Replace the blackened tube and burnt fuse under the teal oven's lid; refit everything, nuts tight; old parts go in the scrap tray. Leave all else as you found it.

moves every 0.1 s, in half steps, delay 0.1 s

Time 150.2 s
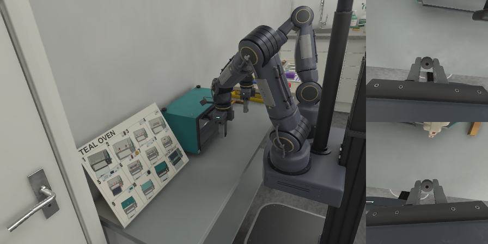C527 R570645554500600499529501596023e633540559 L532645493500600500550500587023e553541432

R452416543501474502500 L442422521501496502500
R454420542500472500500 L442424521
R452422543500470500500 L440424522498496501500
R450430547500474500500 L437432525
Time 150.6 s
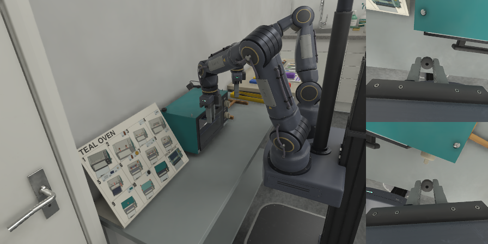C527 R560627564500600500509500600023e633541560 L519627498500600501548499588023e553541432

R448444548500480500500 L432444525500498500500
R450478547503482500500 L436474523
R457512540503486500500 L448508519
R473528524500492500500 L469524512
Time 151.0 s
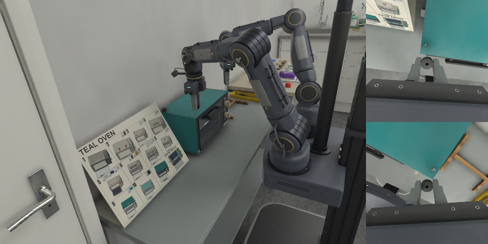C527 R548616574500600500492500600023e625543563 L505616503501600500546499589023e546543438

R493526507 L492524503501498502500
R503514498501500502500 L503512498
R503504498 L503502498
hold
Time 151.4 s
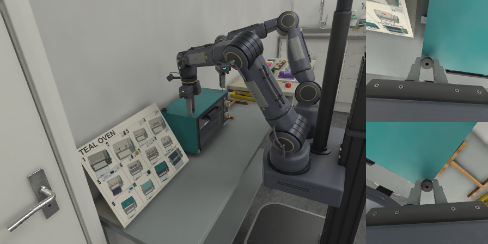C527 R545621577500600500488500599023e621545565 L501621505500600500546499589023e543545441

hold
R503502498 L500502497
R502504496 L499504498
R502506496 L499506498
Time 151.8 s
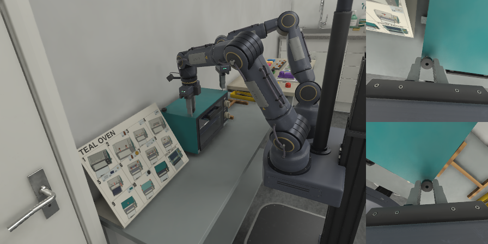C527 R545621577500600500488500599023e620545565 L501621505500600500546499589023e543545441

R502508499 L502508499
R502510499 L502510499
R502512499 L502512499
R502508499
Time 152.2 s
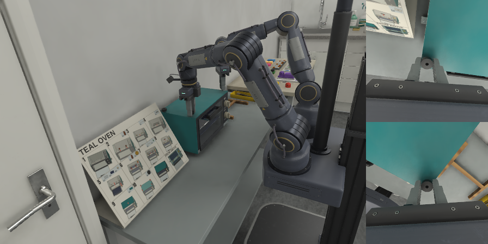C527 R545623577500600500488500599023e620545566 L501623505500600500546499589023e543545441

hold
L502498499
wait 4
R503500498
hold
hold
R503500498500500500510 L502498499500500500510
R503500498500500500506 L502498499500500500506
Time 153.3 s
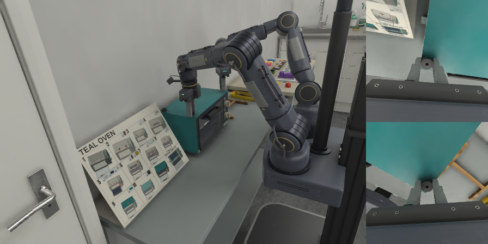C527 R545624577500600500488500599023e620545566 L501624505500600500546500589023e543545441

hold
hold
R502498499
hold
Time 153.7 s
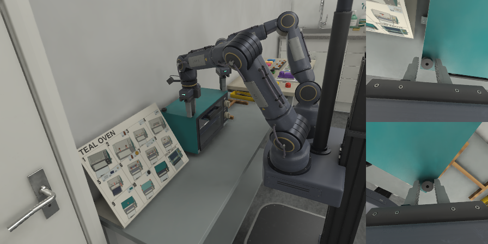C527 R545624577500600500488500599029e620545566 L501624505500600500546500589030e543545441

hold
hold
R502498496 L504498502
R503498490 L506498508498502501500
R512500489 L498498514e485508510
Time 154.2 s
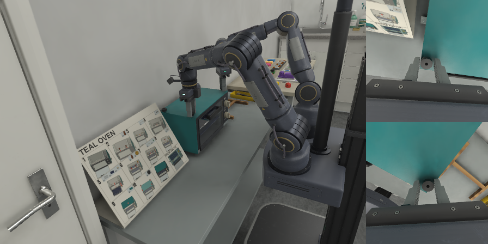C527 R545624576500600500488500599030e620545566 L501624505500600500546500589029e543545441

R529500492 L482500520
R532500500 L476498512
R518500515 L482498495
R485498518 L506500474
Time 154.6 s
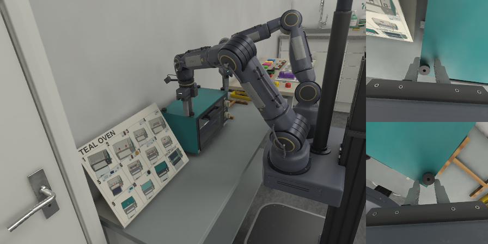C527 R549624578500600500488500599029e624544565 L497624507500600499547501589029e539547443

R447498505 L541500464
R442500490 L553500475
R470498482 L537500496
R513500481 L502498520
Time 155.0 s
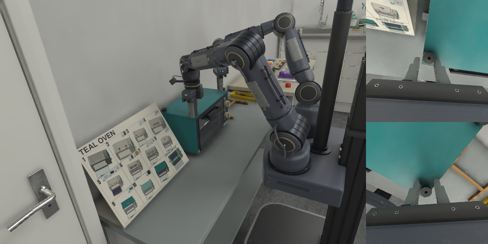C527 R541625577501600500488501599029e617546566 L504624502500600500546500589029e544545439

R554500494 L462498534
R562500508 L448498527
R535498515 L466498504
R491498516 L502498479
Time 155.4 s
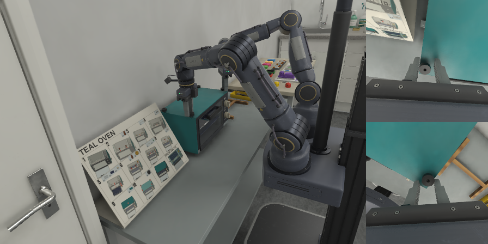C527 R549625577500600500488500599029e623544565 L497624507500600499546501589029e540547444

R450500506 L541500464
R444500490 L552500473
R470500482 L537498496
R513500481 L502498520
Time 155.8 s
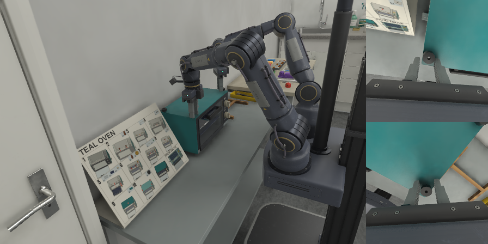C527 R541625576501600500488501599029e616546566 L505624503500600500546500589029e545544439

R554498494 L462498534
R561498506 L451498527
R534498513 L470498502
R493498515 L502498479
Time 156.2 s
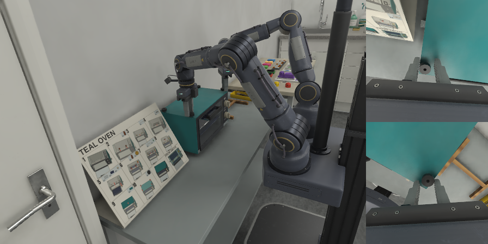C527 R549625577500600500488500599029e623544565 L497624507500600499546501589029e540547444

R450498506e452522519 L539500465
R443500491 L552500473
R470500482 L537500496
R511500480 L504498519
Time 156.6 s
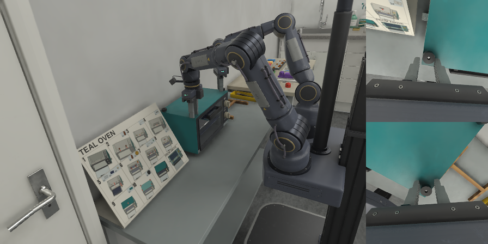C527 R541625577501600499488501599029e617547567 L504624502500600500546500589029e544545439

R551498493 L464498532
R559498508 L452498526
R535496515 L466498504
R493496515 L500498478
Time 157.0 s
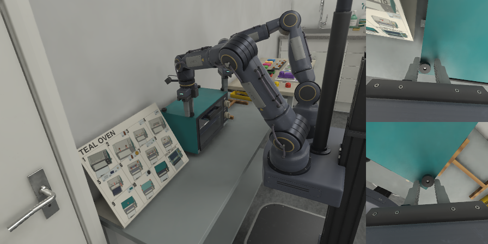C527 R549625577500600500488500599029e623545566 L498624507500600499546501589029e540547444

R453500503 L536500465
R447500491 L549500476
R473500482 L535500498
R509500481 L505498521
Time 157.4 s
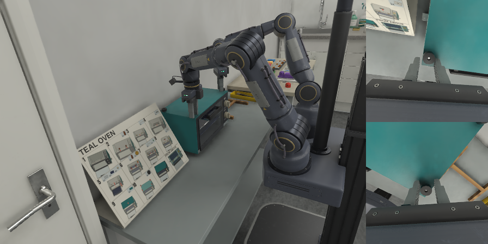C527 R541625577501600499488501599029e617547567 L504625503500600500546500589029e544545439

R547500494 L467498530
R553498507 L456498524
R532498514 L472498502
R496498515 L499498481
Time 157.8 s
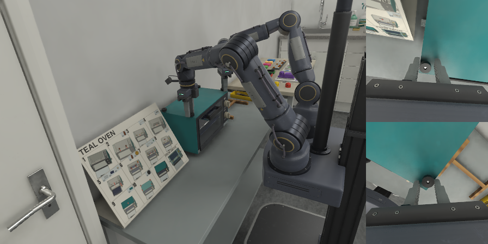C527 R548625577500600500488500599029e622545566 L498625507500600499546501589029e541547443

R459500504 L531500471
R453500492 L544500479
R473498482 L532500497
R507500483 L504498519
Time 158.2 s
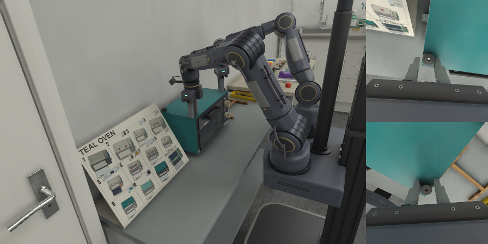C527 R542625577501600499488501599029e618547567 L503625503500600500546500589029e544545440

R544500493 L471498528e468518525
R556500507 L460498520
R545500515 L473498499
R500496514 L501498480
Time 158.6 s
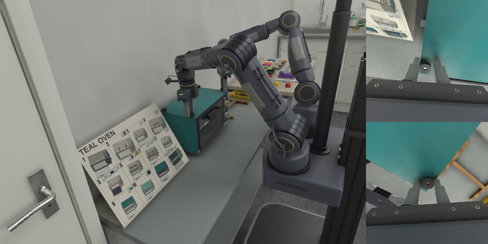C527 R549625578499600500488500599029e623544566 L498625506500600499546501589029e540547443

R459498504 L531500471
R450500491 L542500480
R471500483 L530500501
R500500483 L509498516
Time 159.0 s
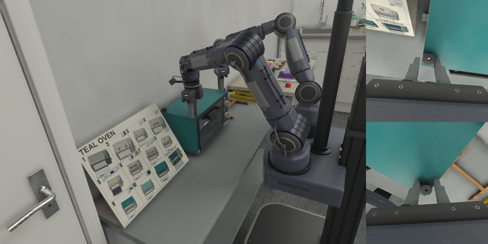C527 R542625576501600499488501599029e617547567 L504625503500600500546500589029e544545439

R523498491 L490498517
R528498502 L482498513
R525498504 L487498502
R518498505 L497498495
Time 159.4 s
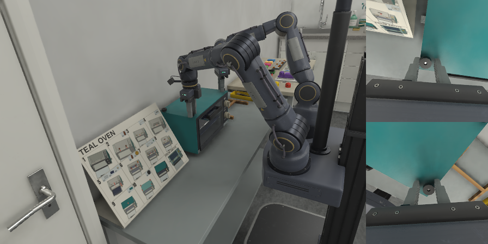C527 R544625576500600500488500599030e619546566 L501625505500600499546501589029e542546441

L499498496
hold
hold
R500500500500500500471 L502500499500500500471
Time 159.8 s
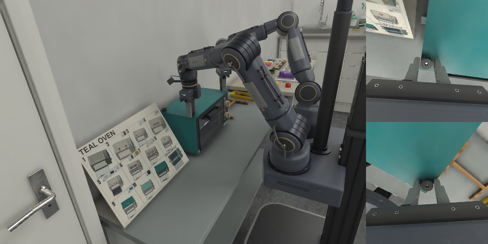C527 R545625577500600500488500599029e620545566 L501625505500600500546500589029e542546441

hold
R502498499 L502498499
hold
hold
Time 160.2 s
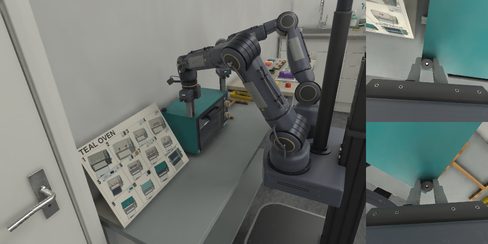C527 R545625577500600500488500599024e620546566 L501625505500600499546501589022e542546441

hold
R502498499500510500500 L502498499501508502500
R502498499500526500500 L502498499500524500500
R502498499500528500500 L502498499500528500500
L502498499500516500500
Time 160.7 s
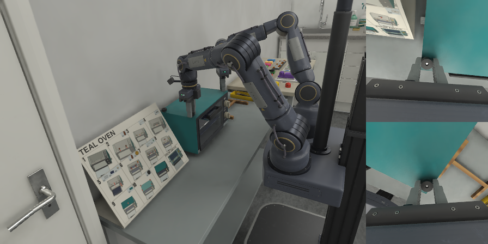C527 R545625577500600500499500600024e620545566 L501625505500600499555501583022e541546441

R502498499500506500500
hold
hold
hold
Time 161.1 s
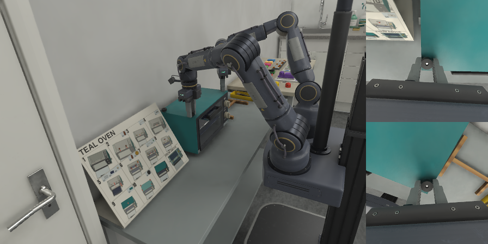C527 R545625577500600500502500600024e620545566 L501625505500600499558501581022e541546441

R502498499500518500500 L503498500500518500500
R502498499500536500500 L503498500500534500500
R502498499501542502500 L502498499500540500500
R503498498501542502500 L502498499500542500500
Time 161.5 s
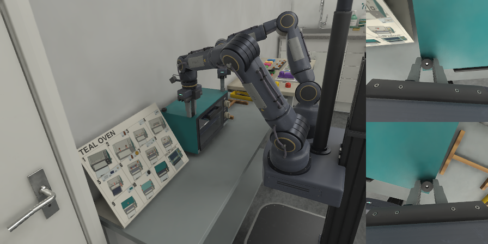C527 R545625577500600500518500598024e619545565 L501625505500600499570501572022e541546440

R503498498500540500500 L502498499500542500500
R500498497499540498500 L502498499500542500500
R502498499500540500500 L502498499500542500500
R502498499500540500500 L502498499500544500500
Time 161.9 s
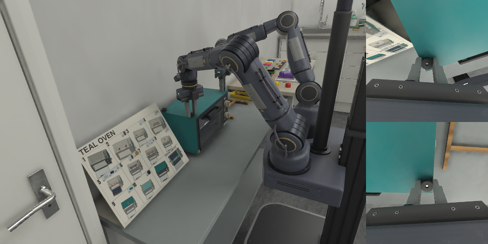C527 R545625577500600500549500587023e619544564 L501625505500600499589501545022e540547439

R503498498498540501500 L502498499500544500500
R503498498498540501500 L502498499500542500500
R502498496500526500500 L502498499500528500500
R500498497500512500500
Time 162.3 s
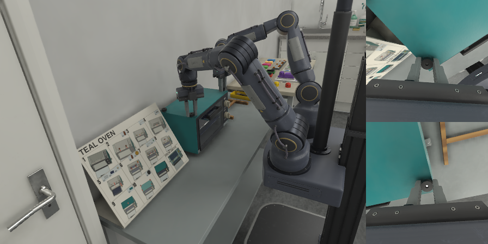C527 R545625577500600500568500574023e619544563 L501625505500600500597500523024e539548439

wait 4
L503498498
hold
hold
R502498499500502500522 L503498498500502500521
hold
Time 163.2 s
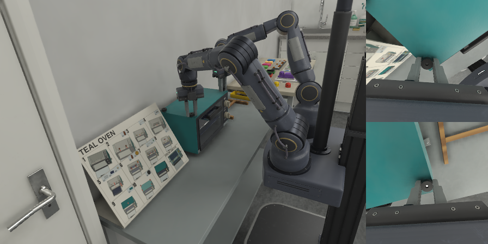C527 R545625577500600500569500572022e619544563 L501625505500600500598500521023e539548439

hold
hold
L502498499
R502500499
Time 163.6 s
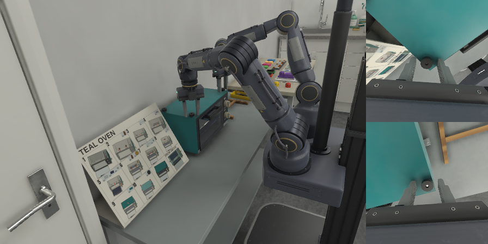C527 R545625577500600500570500572044e619544563 L501625505500600500598500520044e539548439

hold
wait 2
R502498499500484500500 L502498499500484500500
R502498499500468500500 L502498499500468500500
R502498499501462502500 L502498499500462500500
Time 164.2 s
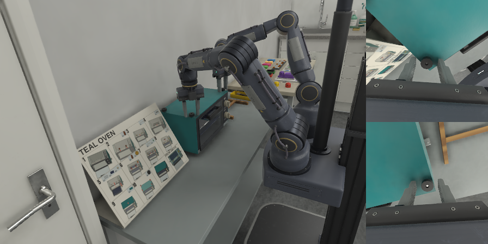C527 R545625577500600500564500577044e619544563 L501625505500600499596500528044e539547439

R502498499501460502500 L502498499500460500500
R502498499500460500500 L502498499501462502500
R503500500500462500500 L502500499501462502500
R502500499500462500500 L503500500500462500500
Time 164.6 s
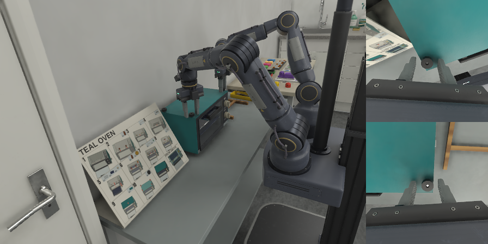C527 R545625577500600500541500591044e619544564 L501625505500600500585500552044e540547440

R502498499500462500500 L502498499500462500500
R502498499500462500500 L502498499500462500500
R502498499500462500500 L502498499500462500500
R502498499500462500500 L502498499500460500500
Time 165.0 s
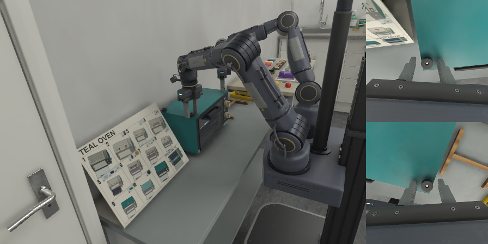C527 R545625577500600500513500599044e620545565 L501625505500600500567500574044e541546441

R502500499500466500500 L502498499500464500500
R502500499500478500500 L502498499500478500500
hold
hold
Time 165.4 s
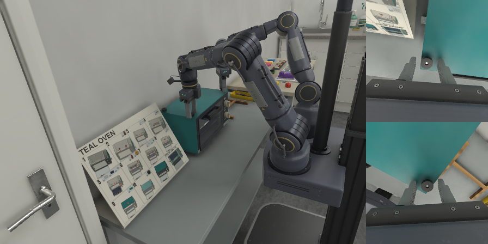C527 R545625577500600500489500599044e620545566 L501625505500600499546500589044e542546441

R502498499500500500460 L502500499500500500460
R502498499500500500460 L502500499500500500460
R502498499501500502460 L502498499500500500460
R502498499501500502465 L502498499500502500460
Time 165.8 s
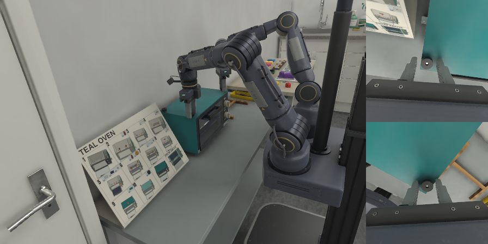C527 R545625577500600500488500599028e620545566 L501625505500600499546500589033e542546441

R502498499500500500500
hold
R502498499500502500500 L502498499501504502500
R502498499500516500500 L502498499501518502500
R502498499500532500500 L502498499500534500500e488506494
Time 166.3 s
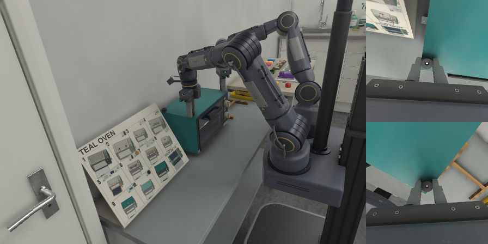C527 R545625577500600500490500600023e620545566 L501625505500600500547500588023e542546441

R502498499500540500500 L502498499500540500500
R502498499500544500500 L502498499500542500500
R503498498500544500500 L503498498500544500500
R503498498500546500500 L502498499500544500500
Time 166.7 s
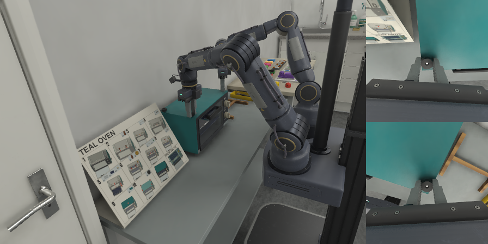C527 R545625577500600500513500599023e620545565 L501625505500600500567500574024e541546440

R503498498500544500500 L502498499500540500500
R502498499500544500500 L502498499500540500500
R500498497500542500500 L502498499500540500500
R502498499500542500500 L502498499500540500500
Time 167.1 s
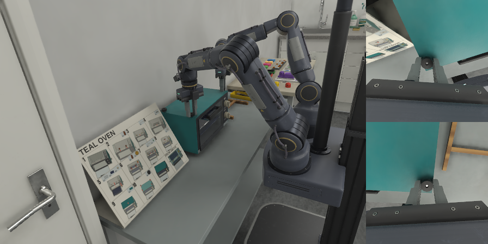C527 R545625577500600500543500590024e619544564 L501625505500600500586500550023e540547439

R502498499500542500500 L503500500500540500500
R502498499500538500500 L503500500500540500500
R502498499500524500500 L503500500500528500500
hold
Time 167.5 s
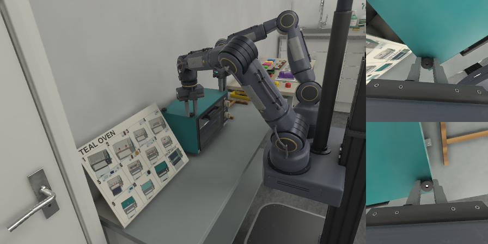C527 R545625577500600500567500574024e619544562 L501625505500600500597500525023e539548439

hold
R500498497498502501521 L502498499500504500521
hold
hold
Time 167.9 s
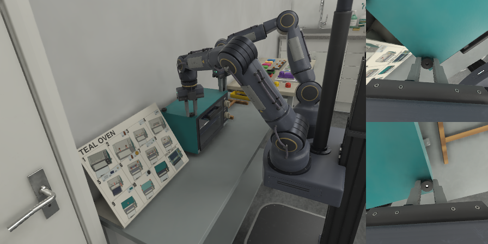C527 R545625577500600500570500572023e619544562 L501625505500600500598500521023e539548439

hold
L502500499
hold
hold
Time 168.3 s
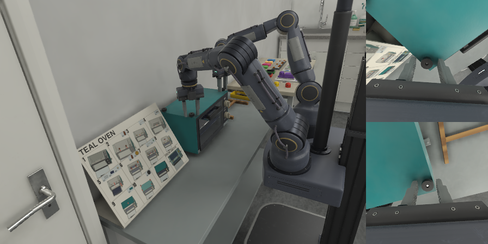C527 R545625577500600500570500571044e619544562 L501625505500600500598500520044e539548439

hold
R503496500 L502496499
R503486500 L502484499
R504470499500500500536 L503468498500500500535
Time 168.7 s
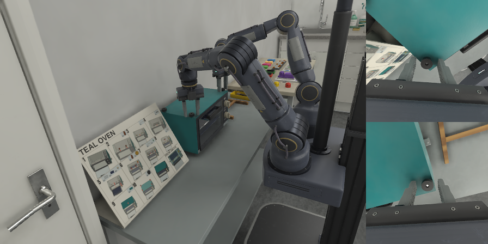C527 R545624577500600499570500571044e619544562 L501623505500600500598500520044e539548439

R513444498 L508444487
R528424498 L514426475
R557424494 L531426449
R583440493 L543440429
